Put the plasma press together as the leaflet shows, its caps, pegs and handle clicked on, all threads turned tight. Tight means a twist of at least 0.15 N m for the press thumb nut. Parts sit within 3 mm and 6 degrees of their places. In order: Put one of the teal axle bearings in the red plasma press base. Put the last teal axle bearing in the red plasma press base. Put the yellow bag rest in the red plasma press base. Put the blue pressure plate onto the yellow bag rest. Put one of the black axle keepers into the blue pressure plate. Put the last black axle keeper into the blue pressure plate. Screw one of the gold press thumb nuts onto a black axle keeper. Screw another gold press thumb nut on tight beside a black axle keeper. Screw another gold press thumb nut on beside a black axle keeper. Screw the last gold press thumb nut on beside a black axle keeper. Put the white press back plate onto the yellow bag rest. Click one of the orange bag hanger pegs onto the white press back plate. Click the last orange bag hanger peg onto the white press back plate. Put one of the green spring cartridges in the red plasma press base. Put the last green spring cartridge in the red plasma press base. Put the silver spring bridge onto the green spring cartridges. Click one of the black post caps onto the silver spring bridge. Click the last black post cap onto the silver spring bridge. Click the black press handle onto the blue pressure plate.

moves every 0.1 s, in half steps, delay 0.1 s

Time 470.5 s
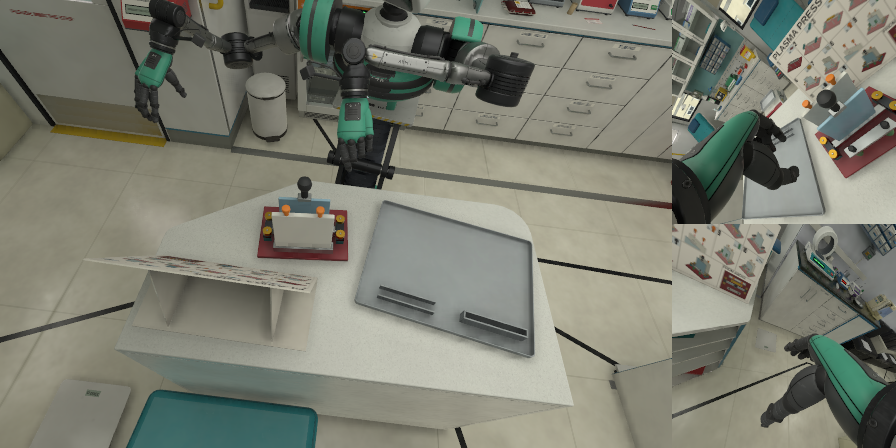C556 R393663451500600500455500411096t515488623i521606624m504606625r487607622l472604602e426670532 L515651399517598495508503600027t515483624i515424626m506456574r490460566l479460559e594609421

L530500516e527484508
L513502508e513490506
L503500501502500499500
L500500500
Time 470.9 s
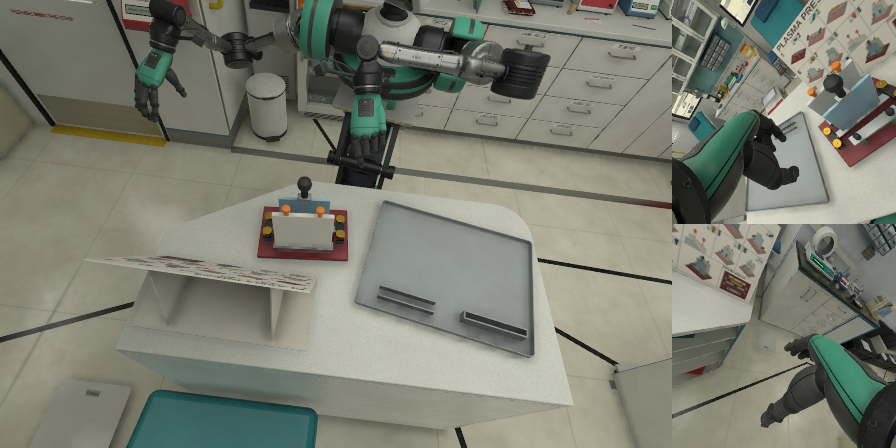C556 R394662451500600500455500411096t515488623i521606624m504606625r487607622l472604602e426669532 L522651403517598496508503600027t515483624i515424626m506456574r490460566l479461560e601605423

hold
hold
hold
hold
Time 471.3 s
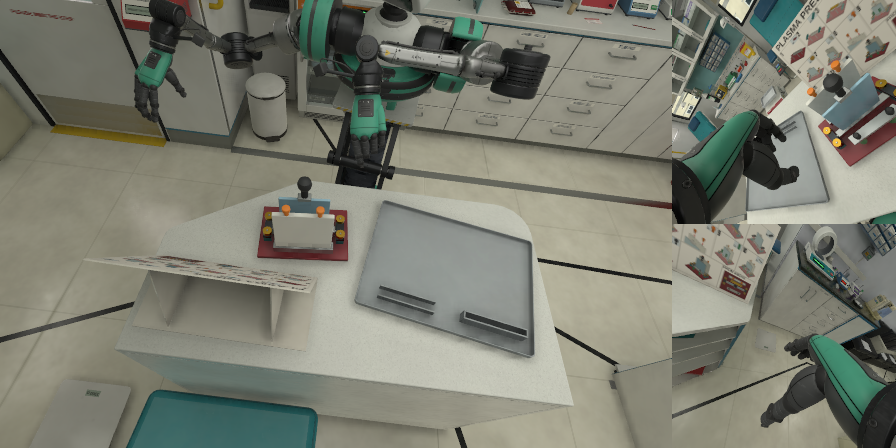C556 R393662451500600500455500411096t515488623i521606624m504606625r487607622l472604602e426670532 L522651403518598496508502600027t515483624i515424626m506456574r490460566l479461560e601605423

hold
hold
hold
hold
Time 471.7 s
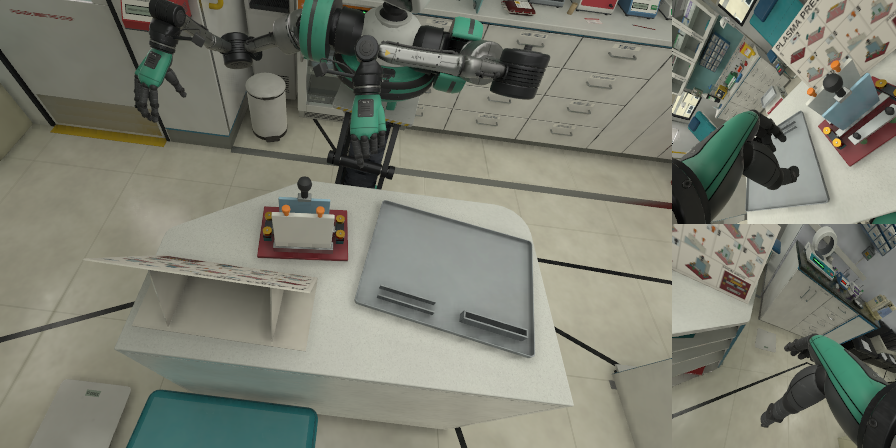C556 R393662451500600500455500411096t515488623i521606624m504606625r487607622l472604602e426670532 L522651403518598496508502600027t515483624i515424626m506456574r490460566l479461560e601605423

done
